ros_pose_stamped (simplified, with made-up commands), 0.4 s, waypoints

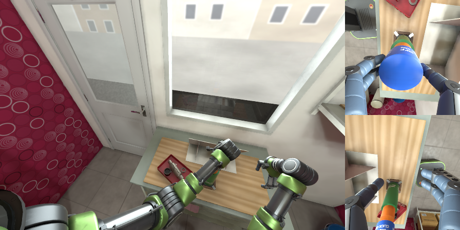R 437 -456 325, 0 0 -100, -100 -2 0, 71, tips 0 -45 146, 12 43 146, -12 44 147. L 518 -235 307, -2 1 -100, 98 -19 -2, 59, tips 0 37 144, 12 -39 147, -12 -39 146. Base. Camera 118 3 1021, 75 6 -66, 8 -100 0
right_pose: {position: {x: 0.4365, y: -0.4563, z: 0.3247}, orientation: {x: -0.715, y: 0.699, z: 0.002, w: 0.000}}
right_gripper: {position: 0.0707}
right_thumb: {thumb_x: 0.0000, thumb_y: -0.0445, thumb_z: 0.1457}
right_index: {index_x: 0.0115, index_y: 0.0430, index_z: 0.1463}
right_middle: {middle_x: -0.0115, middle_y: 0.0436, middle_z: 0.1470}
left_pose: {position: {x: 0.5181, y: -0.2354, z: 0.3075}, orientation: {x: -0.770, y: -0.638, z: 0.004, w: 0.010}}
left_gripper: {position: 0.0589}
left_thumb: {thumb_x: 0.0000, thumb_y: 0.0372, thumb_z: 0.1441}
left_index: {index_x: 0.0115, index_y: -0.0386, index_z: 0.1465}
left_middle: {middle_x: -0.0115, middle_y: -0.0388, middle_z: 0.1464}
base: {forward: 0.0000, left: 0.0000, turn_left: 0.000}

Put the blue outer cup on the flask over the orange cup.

right_pose: {position: {x: 0.4365, y: -0.4558, z: 0.3251}, orientation: {x: -0.716, y: 0.698, z: 0.001, w: 0.000}}
right_gripper: {position: 0.0712}
right_thumb: {thumb_x: 0.0000, thumb_y: -0.0444, thumb_z: 0.1457}
right_index: {index_x: 0.0115, index_y: 0.0433, index_z: 0.1464}
right_middle: {middle_x: -0.0115, middle_y: 0.0440, middle_z: 0.1470}
left_pose: {position: {x: 0.5184, y: -0.2372, z: 0.2981}, orientation: {x: -0.770, y: -0.638, z: 0.004, w: 0.007}}
left_gripper: {position: 0.0439}
left_thumb: {thumb_x: 0.0000, thumb_y: 0.0028, thumb_z: 0.1333}
left_index: {index_x: 0.0115, index_y: -0.0097, index_z: 0.1396}
left_middle: {middle_x: -0.0115, middle_y: -0.0089, middle_z: 0.1394}
